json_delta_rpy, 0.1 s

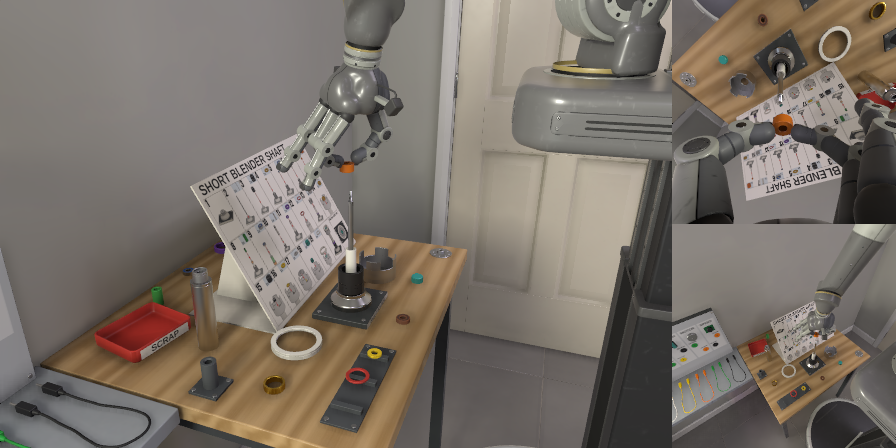R 435 29 1071, 19 -12 -97, 59 81 2, 17, tips 0 -23 158, 30 95 176, 0 18 160, -30 107 171. Base. Camera 133 884 1326, 33 -87 -38, -94 -35 -1

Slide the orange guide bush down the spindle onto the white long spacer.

{"arm": {"grip": 0.02}, "base": {"forward": -2.6, "left": 0.0, "turn_left": 0.0}}
